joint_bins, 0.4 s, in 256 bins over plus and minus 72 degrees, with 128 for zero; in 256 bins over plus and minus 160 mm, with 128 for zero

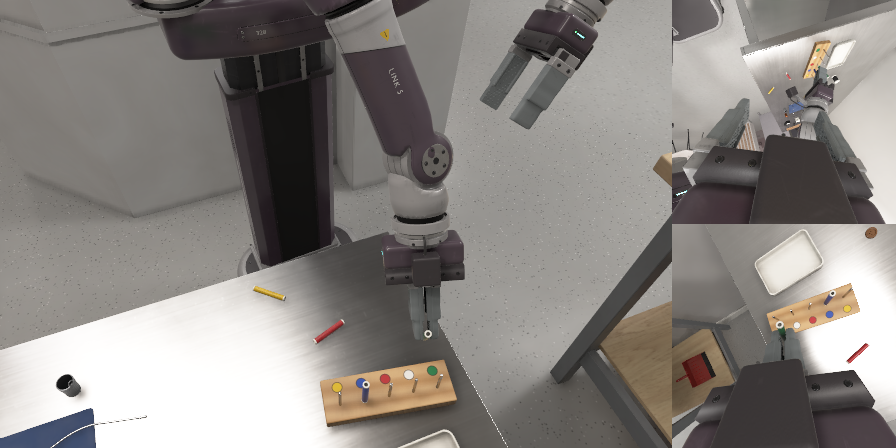R joints -26 40 68 39 -75 22 119, 552 -34 108, 53 -14 -84, -38 -92 -8, 8. L joints 22 26 17 123 69 44 -20, 384 164 278, 18 -63 -76, 87 -26 42, 94. Torso joints 894. Camera 797 -262 712, -58 25 -78, 40 91 -1

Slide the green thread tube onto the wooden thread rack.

123 143 141 95 95 146 147 0 128 128 128 128 128 128 128 255 128
